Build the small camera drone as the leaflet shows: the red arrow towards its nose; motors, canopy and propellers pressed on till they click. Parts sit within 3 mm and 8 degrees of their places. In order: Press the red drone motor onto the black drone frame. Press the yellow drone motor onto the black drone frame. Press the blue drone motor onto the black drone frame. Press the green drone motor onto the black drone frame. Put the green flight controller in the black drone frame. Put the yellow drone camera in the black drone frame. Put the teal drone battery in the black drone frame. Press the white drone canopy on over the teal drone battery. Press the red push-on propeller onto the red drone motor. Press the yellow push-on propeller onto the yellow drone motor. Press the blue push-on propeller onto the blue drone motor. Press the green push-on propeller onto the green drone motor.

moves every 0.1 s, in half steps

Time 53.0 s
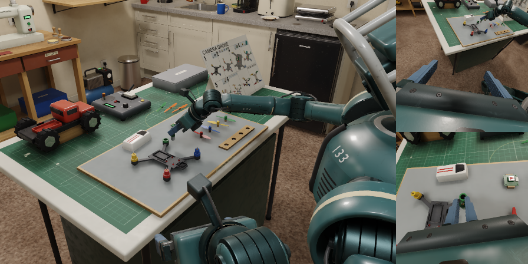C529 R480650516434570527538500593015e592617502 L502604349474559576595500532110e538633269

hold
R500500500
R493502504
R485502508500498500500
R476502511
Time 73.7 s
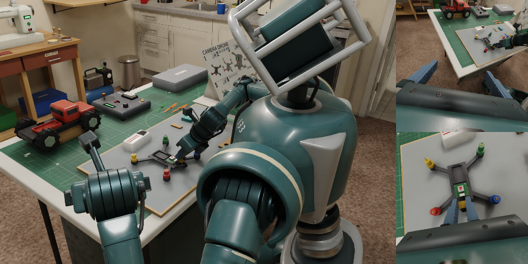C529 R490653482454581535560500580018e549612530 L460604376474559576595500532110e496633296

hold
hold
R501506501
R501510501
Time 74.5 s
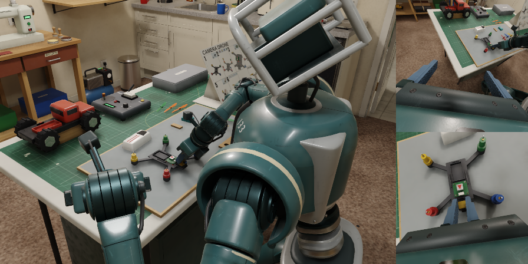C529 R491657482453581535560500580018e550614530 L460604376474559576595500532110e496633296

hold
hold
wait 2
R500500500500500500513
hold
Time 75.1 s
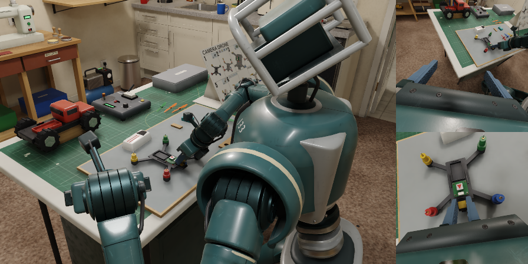C529 R491657482453581535560500580025e550614530 L460604376474559576595500532110e496633296

hold
hold
R500498500
R500488503
R500478508
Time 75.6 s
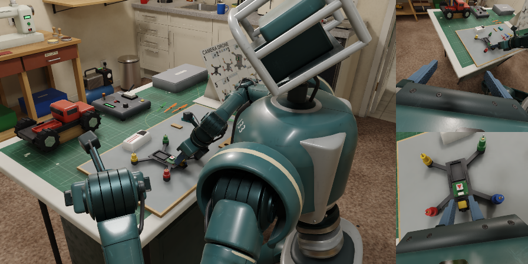C529 R491656482453581535560500580031e551614530 L460604376474559576595500532110e496633296

R503478532
R505484559500500500521
R509490585501498501500
R508492600
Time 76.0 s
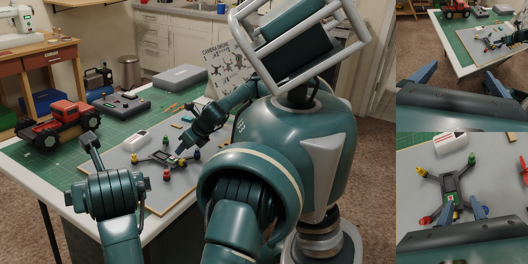C529 R492653494453581536560500580043e563609534 L460604376474559576595500532110e496633296

R508494606500498503500
R508496606500498503500
R510498607501498501500
R508498606501498501500
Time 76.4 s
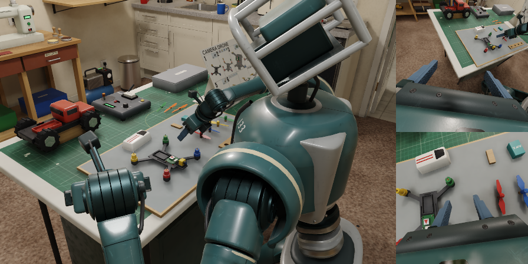C529 R493652517451580535558500581052e585603536 L460604376474559576595500532110e496633296

R508500606502498504500
R509502604
R510502607501498501500
R508504606501496501500
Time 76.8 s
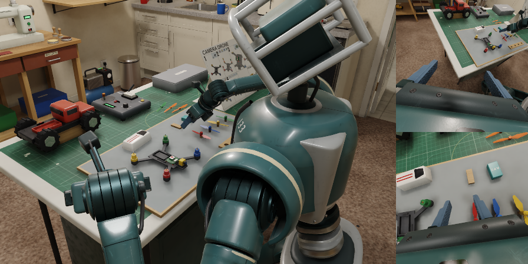C529 R495652541449579535557500582052e597599534 L460604376474559576595500532110e496633296

R509506604
R509508602503498503500
R508510592
R506512576500498503500
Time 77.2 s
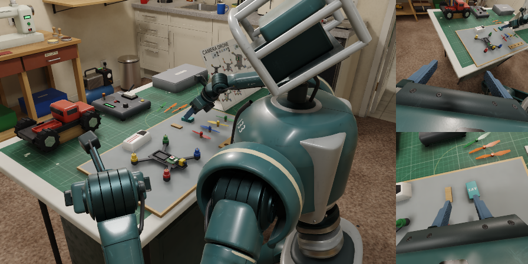C529 R497654563448578535555500583052e599598533 L460604376474559576595500532110e496633296

R505510554500498503500
R503508535
R501504517
hold
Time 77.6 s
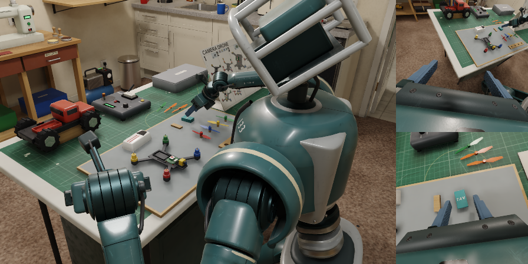C529 R497656572446577535555501584052e598599533 L460604376474559576595500532110e496633296

hold
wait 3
R501500499
hold
hold
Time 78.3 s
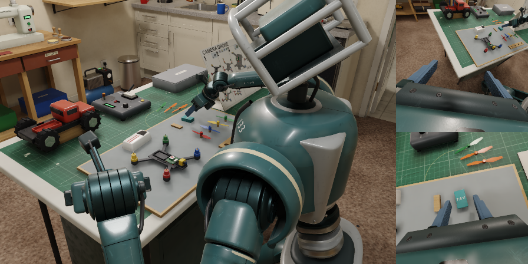C529 R498656571446577535555500584052e599599533 L460604376474559576595500532110e496633296

hold
R492506503501498501500e493494504
R485512505501496501500
R479518508500494500500
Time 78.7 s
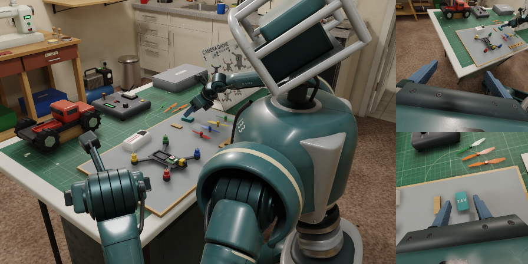C529 R495658572445576534553500585052e597598534 L460604376474559576595500532110e496633296

R482528508499494499500
R487524505500496500500
R493518502501496501500
hold
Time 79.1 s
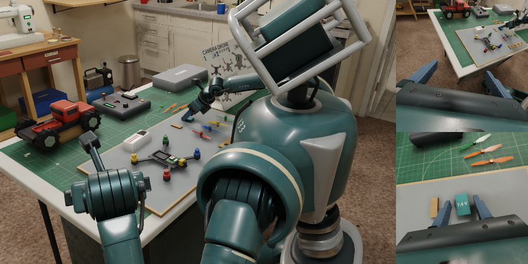C529 R493663573444576532550500587052e593600535 L460604376474559576595500532110e496633296

R500502500
hold
R500500500500500500460
R500500500500500500460
R500500500500500500460
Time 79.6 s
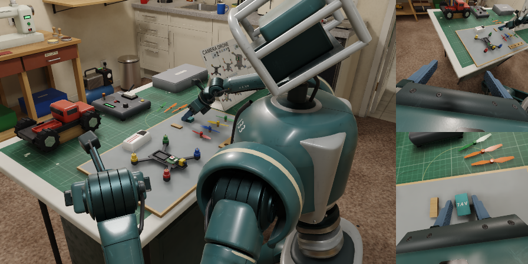C529 R493663573444576532550500587041e593600535 L460604376474559576595500532110e496633296

R500500500500500500460
hold
hold
R500492497
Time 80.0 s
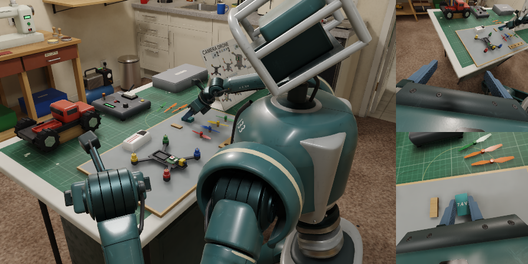C529 R493663573444576532550500587029e593600535 L460604376474559576595500532110e496633296

R497478492
R492464473
R485456448500502500500
R479456423499504499500
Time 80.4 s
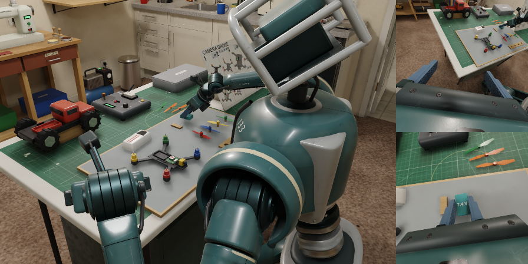C529 R491656567444576533550500586029e594599534 L460604377474559576595500532110e496633296

R475464409499504499500
R472472401500504500500
R471482396500504500500
R471488396500504500500
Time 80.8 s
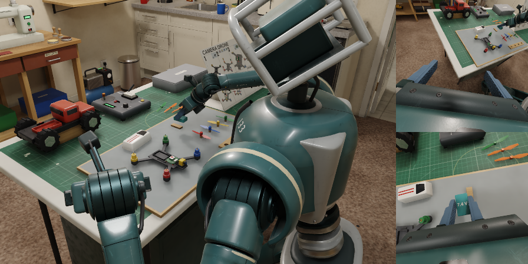C529 R485649545445576534553500585029e590599535 L460604376474559576595500532110e496633296

R471494396500504500500
R471498396500504500500e431510504
R471502396500504500500
R471506396500504500500
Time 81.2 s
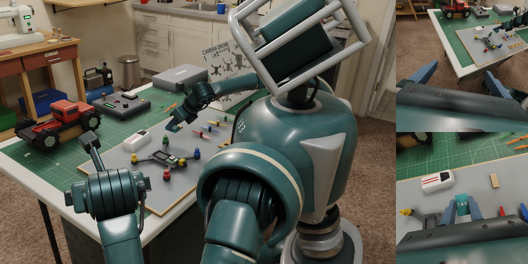C529 R479648523446576536556500583029e576602536 L460604376474559576595500532110e495633296

R471512396499504499500
R474516405499504499500
R477520416501504499500e416522479
R482524437500504500500e436520478
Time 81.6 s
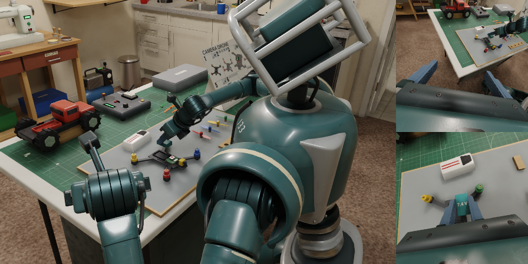C529 R473652502448577538559500581029e556608533 L460604376474559576595500532110e495633296

R489522459e460518482
R495516479500502500500e478510491
R498506493
R499500499
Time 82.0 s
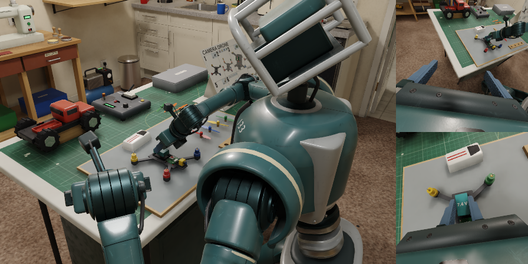C529 R472655496449576539560500580029e550610531 L460604376474559576595500532110e495633296

hold
hold
R500504500
R501508501
R501512501
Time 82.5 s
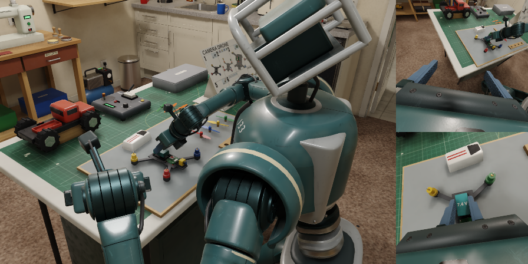C529 R472656496449577539560500580029e551611531 L460604376474559576595500532110e495633296

R501512501
R500514500
R500514500
hold
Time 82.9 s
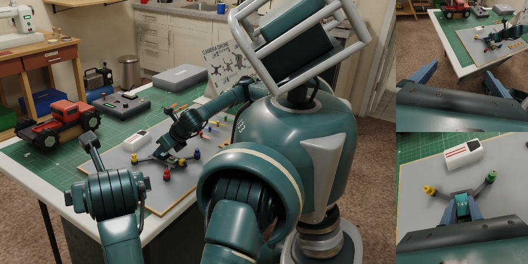C529 R472658496448576539560500580029e551612530 L460604376474559576595500532110e495633296

hold
hold
R500502500
R500502500500500497513
R500500500
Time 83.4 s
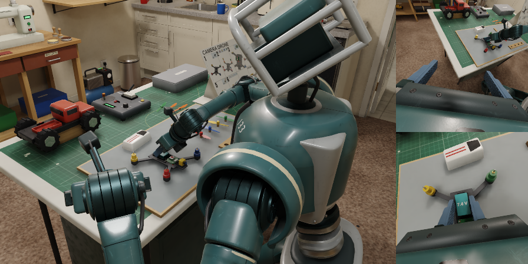C529 R472659496449577539560500580038e551612530 L460604376474559576595500532110e495633296

hold
hold
R500498500
R496488504
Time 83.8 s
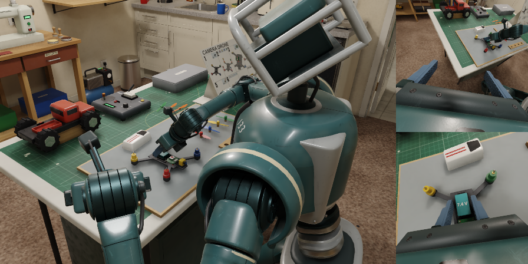C529 R472658496449577539560500580042e551612530 L460604376474559576595500532110e495633296

R493478510500498500500
R491478513500490500500
R485486516500482500535
R481490518499474499500
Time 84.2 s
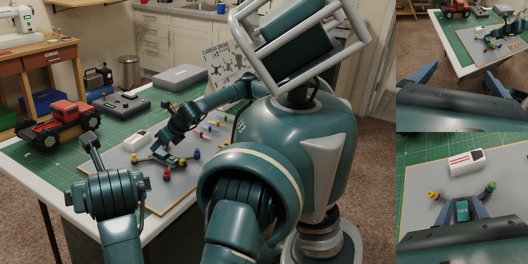C529 R469654499446577534552499585050e553609532 L460604376474559576595500532110e495633296

R478490521500466497500
R477492525500464497500
R475494526499464499500
R475494526500464500500
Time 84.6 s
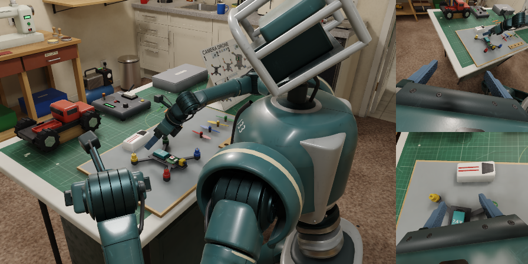C529 R464652505440578518527499596077e560606534 L460604376474559576595500532110e495633296

R475494526501464499500e520478508
R475496526500464497500
R476496529500464497500
R477500528501464499500
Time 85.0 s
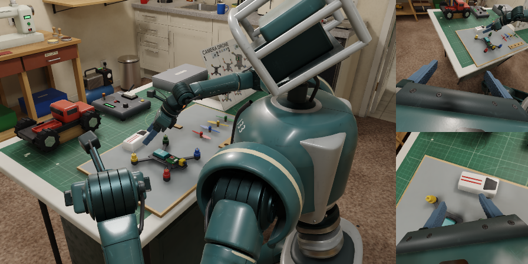C529 R458652511439579502500498600077e563602535 L460604376474559576595500532110e496633296

R477500525500464500500
R477500525499464499500
R477500528501464499500
R478500526501464499500
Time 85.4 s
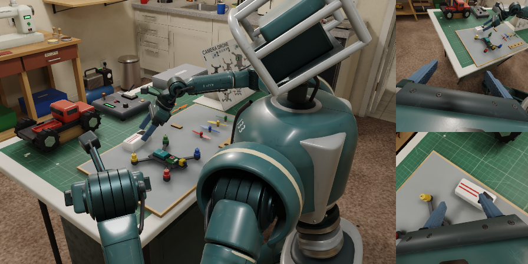C529 R453652517441580486474498596077e561602535 L460604376474559576595500532110e496633296

R480502525501464499500
R481504523501462499500
R484504520501462499500
R486504517501464499500
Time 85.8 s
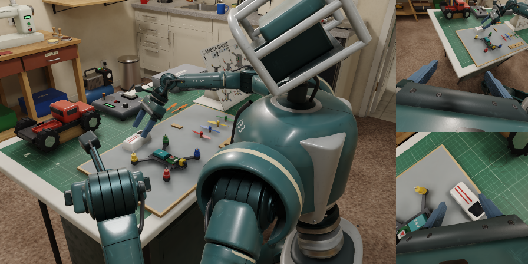C529 R449652522449581471448498585077e553604533 L460604376474559576595500532110e496633296

R488504516501464499500
R491504513500464497500
R492506512500464497500
R492504509500464500500
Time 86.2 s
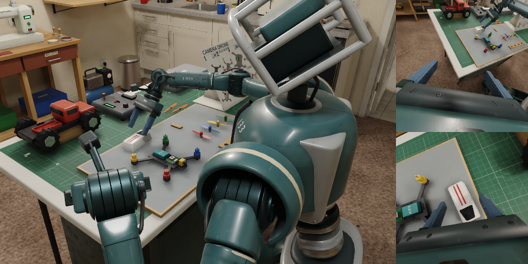C529 R447653525460581458427500568077e543606528 L460604376474559576595500532110e496633296

R496504504501466499500
R499504504501472499500
R499502504500478500500
R500502503500486500500
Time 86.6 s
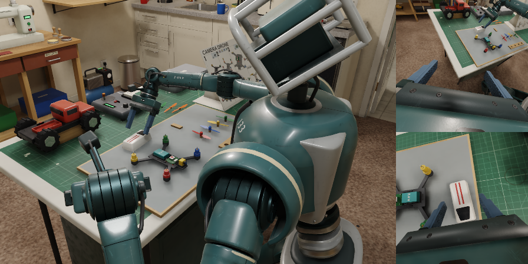C529 R447654526470582451415500552077e532605522 L460604376474559576595500532110e496633296

hold
hold
hold
R500510494
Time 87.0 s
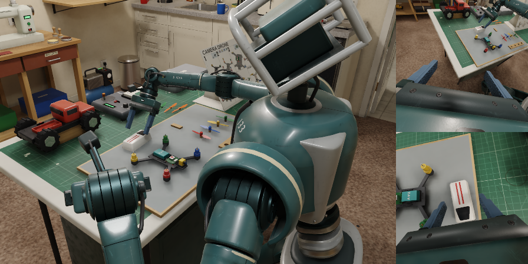C529 R447654526470582451414500551077e531605522 L460604376474559576595500532110e496633296

R497520489
R497530486
R497534486
R498530493
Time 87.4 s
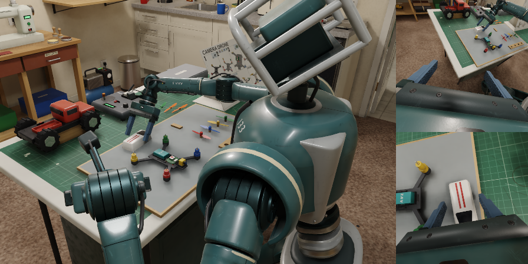C529 R446661523471582451414500551077e531608521 L460604376474559576595500532110e496633296

R500522497501498501500
R500510500
hold
R500500500
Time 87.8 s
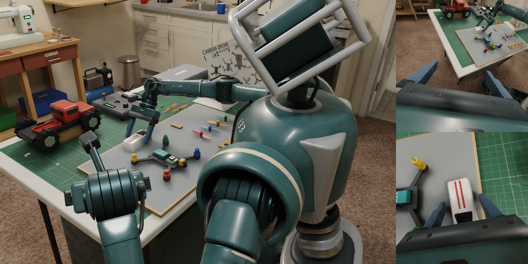C529 R446663523471582451414499551077e531609521 L460604376474559576595500532110e496633296

R500500500501500499460
R500500500500500500460
R500500500500500500460
R500500500500500500460
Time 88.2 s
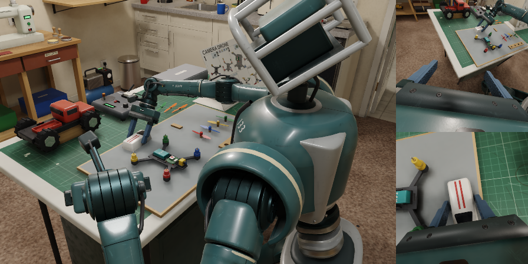C529 R446663523471582451414499551055e531609521 L460604376474559576595500532110e496633296

R500500500500500500460
R500500500500500500490
R500498500500500500490
R501484499500500500490
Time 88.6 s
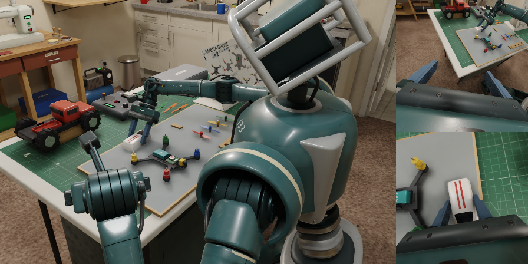C529 R446663522471582451414499551052e531609521 L460604376474559576595500532110e496633296

R504470496500502500490
R507464493500510500500
R507468490499518499500
R509468487499526499500
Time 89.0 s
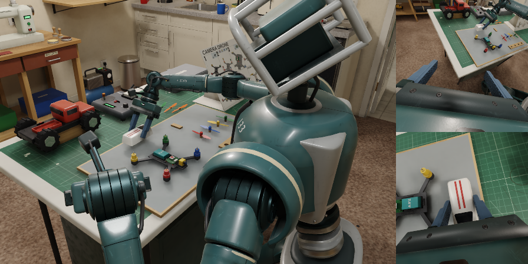C529 R447655521467582454419500559052e537607525 L460604377474559576595500532110e496633296

R514468483500534500500e562478536
R519470479500536500500e565478533
R522472477500536500500
R523478472500536500500
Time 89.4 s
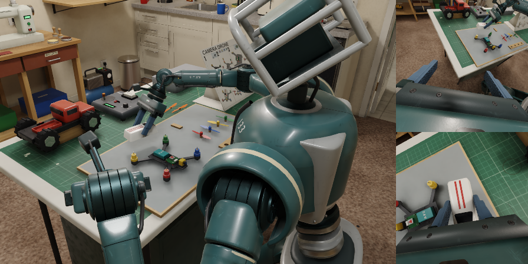C529 R452649516455582466438499579052e550603532 L460604377474559576595500532110e495633296

R524480471499534499500
R527484471499534499500
R527488471500536500500
R527490471500536500500
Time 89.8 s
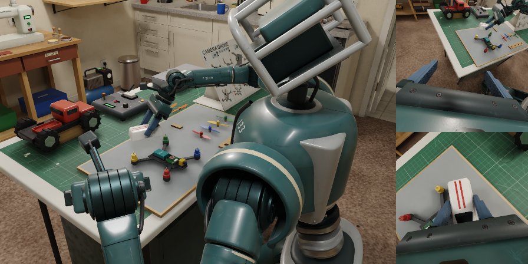C529 R458646509447582479461499592052e560599535 L460604376474559576595500532110e495633296

R529494469499536499500
R529496469499536499500
R530498471500536500500
R530500471500536500500
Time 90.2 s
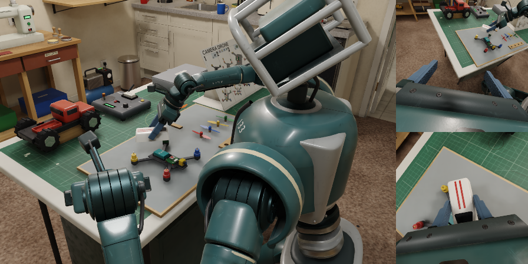C529 R464645502443582494487499599052e565597536 L460604376474559576595500532110e495633296

R530504471499536499500
R529508472499538499500
R527510474500538500500
R525512476500536500500
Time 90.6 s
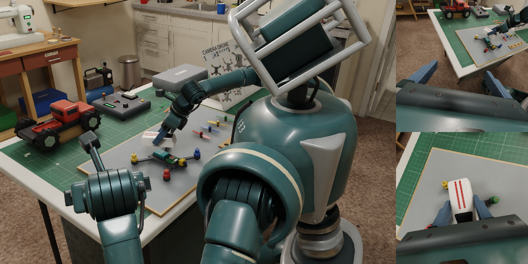C529 R470646496443582509515500599052e563598536 L460604376474559576595500532110e495633296

R523514481500536500500
R521514484500536500500e467504491
R517512488500536500500
R512512492500536500500
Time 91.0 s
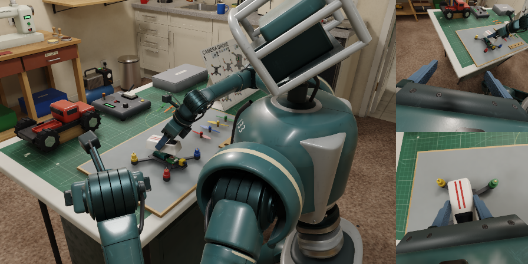C529 R475649493448582524542500591052e557600534 L460604376474559576595500532110e495633296

R510514495500536500500
R508512497500530500500
R504508498500522500500
R503504500501512499500
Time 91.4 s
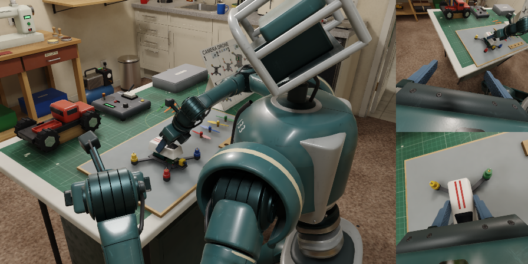C529 R476651493453582534559500581052e550603532 L460604376474559576595500532110e496633296

hold
R500500500500502500500
hold
hold
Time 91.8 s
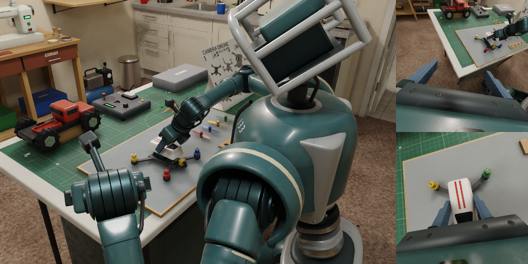C529 R476651493454582535560500580052e549603532 L460604376474559576595500532110e496633296

R500512500
R503522500
R501526499
R500522500
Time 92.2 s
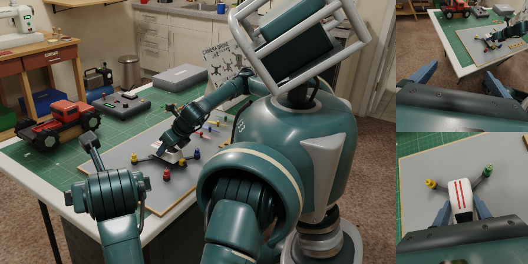C529 R476656493454582535560500580052e550605531 L460604376474559576595500532110e496633296

R500518500
R500512500
R500508500
R500510500499500499500
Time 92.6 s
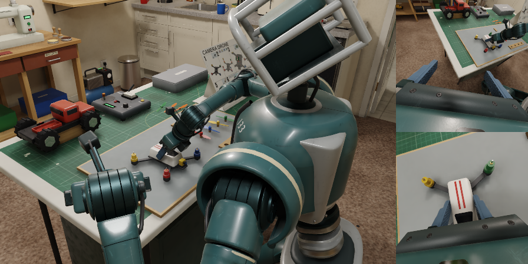C529 R476658493454582535560500580052e550606531 L460604376474559576595500532110e496633296

R500512500
R500516500
R500522500
R501526501
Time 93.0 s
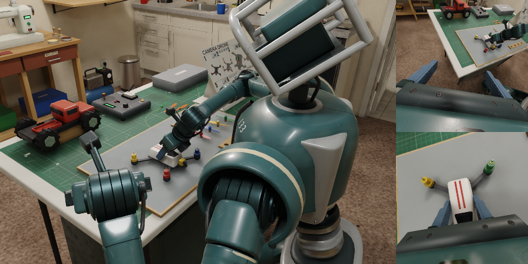C529 R476659493453581535560500580052e550607531 L461604376474559576595501532110e496633296

R501528501
R500526500e499504499
Re500504500
hold
R500524500
